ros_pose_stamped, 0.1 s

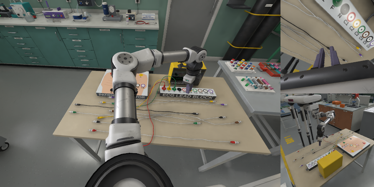R 649 -408 975, -12 -9 -99, 57 -82 1, 17. Base. Camera 247 -18 1467, 66 -15 -74, -22 -98 0
pose: {position: {x: 0.6493, y: -0.4077, z: 0.9750}, orientation: {x: 0.953, y: 0.295, z: -0.071, w: 0.025}}
gripper: {position: 0.0172}
base: {forward: 0.0000, left: 0.0000, turn_left: 0.000}

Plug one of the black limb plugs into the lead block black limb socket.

pose: {position: {x: 0.6220, y: -0.4077, z: 0.9570}, orientation: {x: 0.899, y: 0.382, z: -0.198, w: 0.086}}
base: {forward: -0.0001, left: 0.0000, turn_left: 0.000}
